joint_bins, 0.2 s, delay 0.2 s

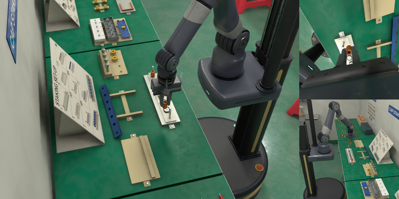R joints -24 30 107 0 42 -66, 392 147 920, 1 0 -100, 100 0 1, 18. Torso joints 526. Base. Camera 698 1082 1925, -18 -68 -71, -97 25 0

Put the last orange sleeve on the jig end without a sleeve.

128 128 128 128 128 128 0 128 128 128 128
